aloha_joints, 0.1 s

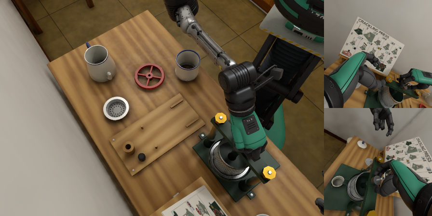R joints 77 31 -70 96 76 -65 1, 508 17 255, 0 0 -100, 51 86 0, 30, tips 8 23 124, 24 67 125, 7 69 125, -10 43 56, -22 42 51. L joints 24 71 -21 111 100 -30 46, 528 209 322, 15 -89 -42, -99 -17 0, 53, tips 14 -13 125, 23 -80 126, 6 -81 126, -10 -40 66, -21 -39 60. Torso joints 310. Base. Camera 791 -35 917, -33 -27 -91, -58 81 -3
[0.410, 1.238, -0.360, 1.939, 1.750, -0.520, 0.798, 0.55, 0.014, -0.013, 0.125, 0.023, -0.080, 0.126, 0.006, -0.081, 0.126, -0.010, -0.040, 0.066, -0.021, -0.039, 0.060, 1.352, 0.544, -1.227, 1.670, 1.332, -1.133, 0.023, 0.31, 0.008, 0.023, 0.124, 0.024, 0.067, 0.125, 0.007, 0.069, 0.125, -0.010, 0.043, 0.056, -0.022, 0.042, 0.051, 0.310, 0.000, 0.000, 0.000]

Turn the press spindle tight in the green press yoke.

[0.411, 1.238, -0.360, 1.939, 1.750, -0.520, 0.798, 0.55, 0.014, -0.013, 0.125, 0.023, -0.080, 0.126, 0.006, -0.081, 0.126, -0.010, -0.040, 0.066, -0.021, -0.039, 0.060, 1.352, 0.544, -1.227, 1.671, 1.331, -1.133, 0.024, 0.46, 0.013, 0.016, 0.124, 0.024, 0.075, 0.125, 0.007, 0.075, 0.125, -0.010, 0.040, 0.060, -0.022, 0.041, 0.054, 0.310, 0.000, 0.000, 0.000]
